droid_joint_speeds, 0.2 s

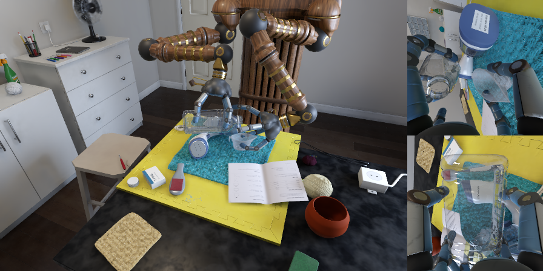R joints 43 87 -87 131 60 -93 -70, 634 -107 920, 48 -1 -88, -80 41 -44, 153, tips 0 -90 180, 83 4 180, 5 83 180, -85 -4 180. L joints -38 109 135 124 -61 -104 -115, 584 15 845, 22 -87 -44, -81 8 -58, 160, tips 0 51 179, 129 0 166, 0 -129 166, -46 -6 177. Torso joints 185. Camera 1476 240 1468, -75 -34 -57, -40 92 -3

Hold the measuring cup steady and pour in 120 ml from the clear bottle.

[-0.06, 0.02, -0.06, 0.00, -0.06, -0.06, 0.03, 0.29, 0.000, -0.005, 0.000, 0.000, 0.000, 0.000, 0.000, 0.000, 0.000, 0.000, 0.000, 0.000, 0.00, 0.00, 0.00, 0.00, 0.00, 0.00, 0.00, 0.26, 0.000, 0.000, 0.000, 0.000, 0.000, 0.000, 0.000, 0.000, 0.000, 0.000, 0.000, 0.000, 0.000]
